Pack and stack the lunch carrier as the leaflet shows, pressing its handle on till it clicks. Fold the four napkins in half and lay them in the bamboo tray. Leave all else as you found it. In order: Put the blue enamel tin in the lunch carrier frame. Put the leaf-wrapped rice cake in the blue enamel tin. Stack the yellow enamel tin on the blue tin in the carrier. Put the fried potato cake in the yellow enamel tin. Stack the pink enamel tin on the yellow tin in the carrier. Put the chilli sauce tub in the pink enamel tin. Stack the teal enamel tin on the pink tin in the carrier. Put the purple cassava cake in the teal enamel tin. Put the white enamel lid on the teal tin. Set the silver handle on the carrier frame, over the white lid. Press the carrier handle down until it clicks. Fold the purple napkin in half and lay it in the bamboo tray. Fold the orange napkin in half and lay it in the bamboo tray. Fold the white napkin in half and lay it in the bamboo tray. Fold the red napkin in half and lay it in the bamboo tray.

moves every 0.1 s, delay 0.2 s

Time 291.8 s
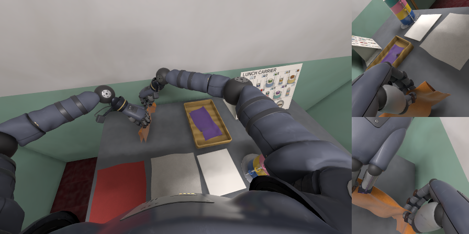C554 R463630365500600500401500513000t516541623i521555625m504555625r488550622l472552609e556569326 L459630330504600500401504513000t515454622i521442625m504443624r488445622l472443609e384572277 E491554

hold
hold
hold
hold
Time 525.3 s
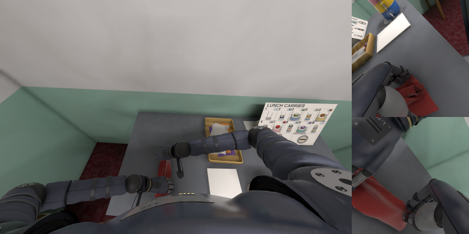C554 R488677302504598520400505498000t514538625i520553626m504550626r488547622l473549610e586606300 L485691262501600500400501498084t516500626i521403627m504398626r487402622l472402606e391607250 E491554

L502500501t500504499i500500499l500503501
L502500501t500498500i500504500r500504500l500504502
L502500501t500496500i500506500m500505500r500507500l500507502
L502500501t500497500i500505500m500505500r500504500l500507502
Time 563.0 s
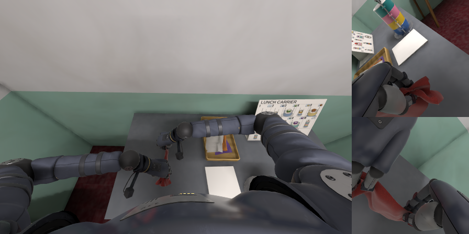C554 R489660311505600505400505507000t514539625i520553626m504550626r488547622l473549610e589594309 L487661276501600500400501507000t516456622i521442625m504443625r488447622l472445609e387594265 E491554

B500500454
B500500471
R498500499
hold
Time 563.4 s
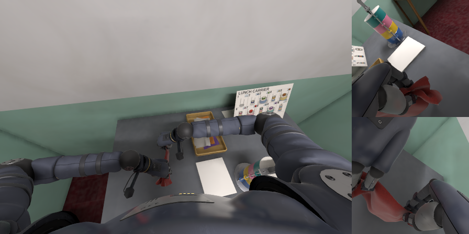C554 R489660311505600505400505507000t514539625i520553626m504550626r488547622l473549610e589594309 L486661276500600500400500507000t516456622i521442625m504443625r488447622l472445609e386594265 E491554

R498500500
hold
hold
hold
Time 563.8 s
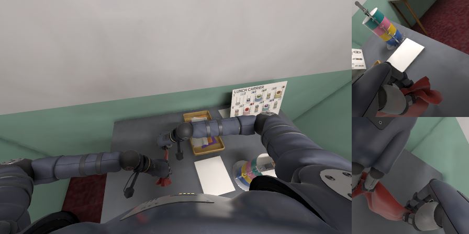C554 R489660311505600505400505507000t514539625i520553626m504550626r488547622l473549610e589594309 L487661276500600500400500507000t516456622i521442625m504443625r488447622l472445609e387594265 E491554

hold
hold
R500500503 L501500503
R501500507500499500500 L503501508500499499500
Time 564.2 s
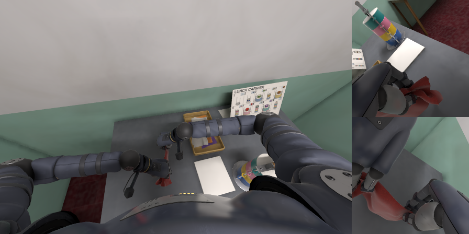C554 R489660311505600505400505507000t514539625i520553626m504550626r488547622l473549610e589594309 L486661276500600500400500507000t516456622i521442625m504443625r488447622l472445609e387594265 E491554

R503500515499497499500 L506502515500497499500
R504500521499496499500 L509502521500496499500
R504499527499495499500 L511503527500495498500
R505499530499495499500 L511504530500495498500
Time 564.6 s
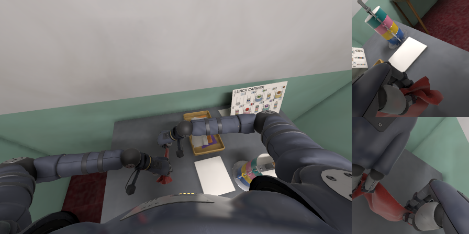C554 R490660315506600504400506505000t514539625i520553626m504550626r488547622l473549610e588592310 L488661279501600500400501505000t516456622i521442625m504443625r488447622l472445609e388595266 E491554

R505498532499495499500 L512504531500495498500
R506499531499494499500 L512503531501494498500
R506499531499494499500 L512503531501494498500
R505499531499495499500 L512504530500495498500
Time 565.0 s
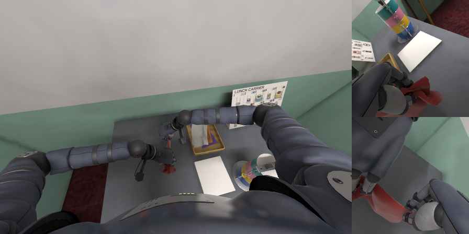C554 R492660327507600503400507498000t514539625i520553626m504550626r488547622l473549610e587586314 L493663292504600500400504497000t516455622i521442625m504443625r488447622l472445609e393596272 E491554

R505499532499495499500 L512504530500495497500
R505500531500494499500 L511503530501494497500
R505500527500495499500 L510503528501495498500
R504499523499496499500 L509503524500496499500
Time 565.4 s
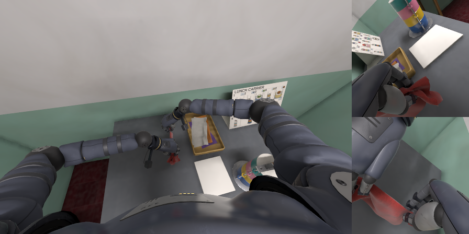C554 R494660341508600502401508489000t514539625i520553626m504550626r488547622l473549610e583584317 L498665305507600500401507489000t516455622i521442625m504443625r488447622l472445609e399598277 E491554

R503499517500497499500 L507502517500497499500
R502499510500498499500 L504501510501498499500
R501500505 L501500504
hold
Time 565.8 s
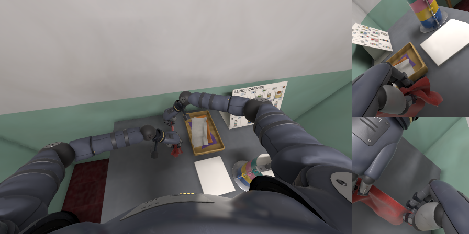C554 R496660351509600502402509483000t514539625i520553626m504550626r488547622l473549610e578585318 L502666315509600501402509483000t516455622i521442625m504443625r488447622l472445609e405599280 E491554

L500500500
hold
hold
hold
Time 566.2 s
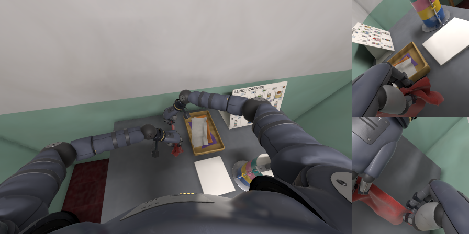C554 R496660352510600502402510482000t514539625i520553626m504550626r488547622l473549610e577585318 L503666317510599502402510482000t516455622i521442625m504443625r488447622l472445609e405599280 E491554

hold
hold
R501499500
hold
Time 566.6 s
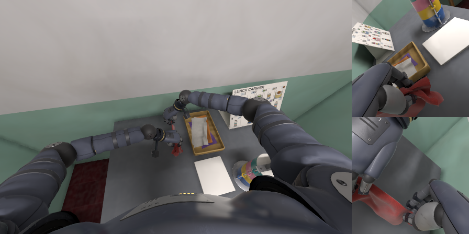C554 R496660352510599502402510482000t514539625i520553626m504550626r488547622l473549610e577585318 L503666317510599502402510482000t516455622i521442625m504443625r488447622l472445609e405599280 E491554

R500500500
hold
hold
R500499500 L500499500
Re502499503 Le498501503
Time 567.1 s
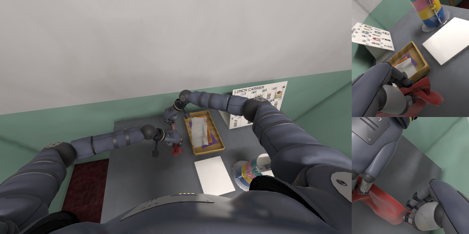C554 R496660352510599502402510482000t514539625i520553626m504550626r488547622l473549610e578585318 L503666317510599502402510482000t516455622i521442625m504443625r488447622l472445609e405599280 E491554

Re503501503 Le497504503
Re504505502 Le496507502
Re504507502 L500499500e496509502
R500499500e505508503 Le496511503
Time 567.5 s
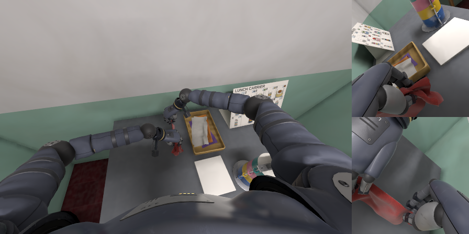C554 R496657352510599502402510482000t514539625i520553626m504550626r488547622l473549610e578582319 L503663317510599502402510482000t516455622i521442625m504443625r488447622l472445609e404597281 E491554

Re505509503 Le496511503
Re505510502 Le496512503
Re504510502 Le496512503
Re504510502 Le496512504
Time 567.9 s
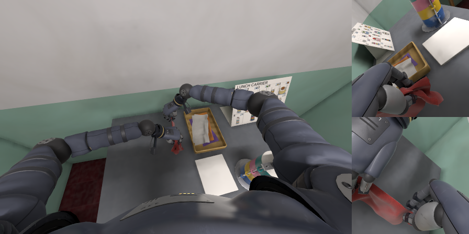C554 R496649352510600502402510482000t514539625i520553626m504550626r488547622l473549610e580578320 L503655317510600502402510482000t516455622i521442625m504443625r488447622l472445609e403594282 E491554

Re504510502 Le497511504
Re503510502 Le497511503
R500500500e502508502 Le498509503
Re502507501 L500500500e498508502
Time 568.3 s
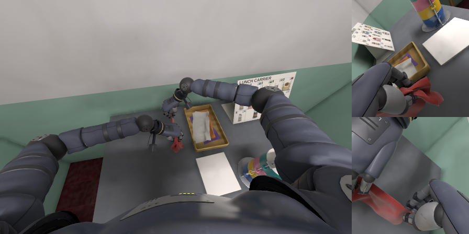C554 R496640352510599502402510482000t514539625i520553626m504550626r488547622l473549610e582574321 L503646317510599502402510482000t516455622i521442625m504443625r488447622l472445609e401591284 E491554

Re501505501 Le499506502
L500501499
hold
hold
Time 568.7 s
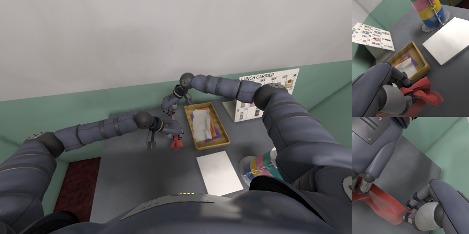C554 R496635352510599502402510482000t514539625i520553626m504550626r488547622l473549610e583571322 L502641317510600502402510482000t516455622i521442625m504443625r488447622l472445609e400589285 E491554

hold
hold
hold
hold
L500500500
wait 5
R503501501 L502501501
R506503504 L505503503
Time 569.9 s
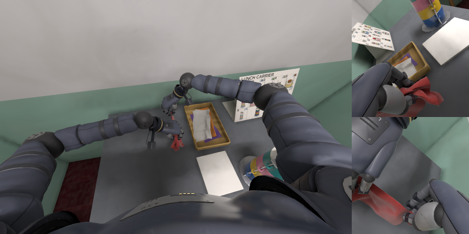C554 R496635352510599502402510482000t514539625i520553626m504550626r488547622l473549610e583571322 L503641317510600502402510482000t516455622i521442625m504443625r488447622l472445609e400589285 E491554

R512505507500500499500 L509505505500500499500
R517506510501500498500 L513507508500500498500
R519506512501500498500 L515508509
R519507512500500498500 L516509509500500499500
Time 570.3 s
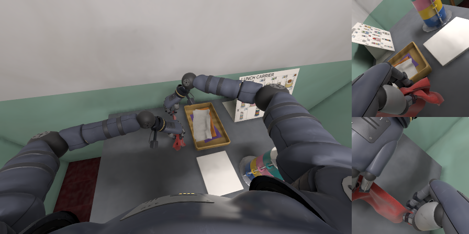C554 R500637354511599502402511482000t514539625i520553626m504550626r488547622l473549610e584572321 L505643318511599502402511482000t516455622i521442625m504443625r488447622l472445609e402590286 E491554

R519506510500500497500 L516509509501500498500
R520506509 L516508509501500498500
R519505508501500498500 L516507508500500498500
R518504507501501498500 L517506507500500498500
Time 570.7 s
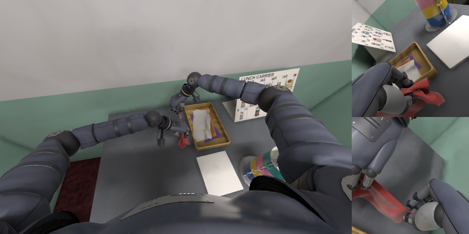C554 R510640360514599503403515482000t514539625i520553626m504550626r488547622l473549610e587573320 L513647323513599502403514482000t516455622i521442625m504443625r488447622l472445609e411594289 E491554

R518502507501501498500 L517505507501500498500
R519502506500501498500 L515504506501500498500
R518502505500501498500 L515503505501501498500
R518503505500501498500 L516502505501501498500
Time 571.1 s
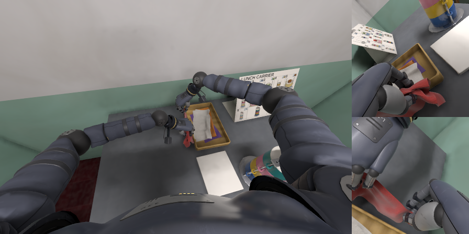C554 R517641362517598504403517483000t514539625i520553626m504550626r488547622l473549610e590573319 L520649326516599502403516482000t516455622i521442625m504443625r488447622l472445609e416596290 E491554

R519503505500501498500 L516502505500501498500
R518503505500500498500e506496499 L516502504500501498500
R517503506501500498500 L516502504501501498500
R516503506501501498500 L516502505501500498500
